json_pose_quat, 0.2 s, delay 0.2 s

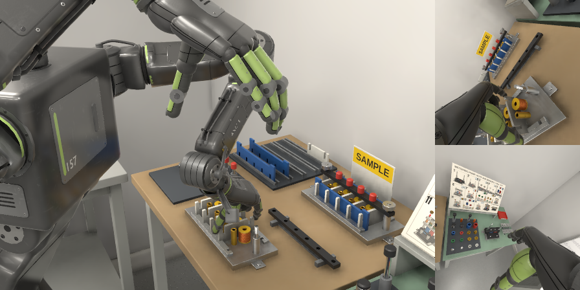R 424 -221 1334, 0 0 -100, 100 0 0, 96, tips 15 -12 123, 21 106 124, 4 106 125, -13 107 122, -28 104 102. L 337 187 906, -23 28 -93, -73 -68 -2, 61, tips 15 6 125, 15 -95 126, 6 -45 64, -10 -42 58, -22 -41 52. Base. Camera 563 -725 1542, -25 87 -43, 96 27 -3
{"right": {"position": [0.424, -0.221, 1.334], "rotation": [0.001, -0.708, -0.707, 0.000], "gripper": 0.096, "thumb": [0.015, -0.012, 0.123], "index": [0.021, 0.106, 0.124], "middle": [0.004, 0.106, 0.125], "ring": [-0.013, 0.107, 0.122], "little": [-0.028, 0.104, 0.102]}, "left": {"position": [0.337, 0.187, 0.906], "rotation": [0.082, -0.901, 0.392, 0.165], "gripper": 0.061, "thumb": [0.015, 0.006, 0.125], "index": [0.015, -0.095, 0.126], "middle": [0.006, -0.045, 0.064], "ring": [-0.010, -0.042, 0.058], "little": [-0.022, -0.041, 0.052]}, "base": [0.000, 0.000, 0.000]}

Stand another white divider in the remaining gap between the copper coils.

{"left": {"gripper": 0.067, "thumb": [0.015, 0.010, 0.124], "index": [0.015, -0.100, 0.125], "ring": [-0.010, -0.041, 0.058], "little": [-0.021, -0.040, 0.052]}}
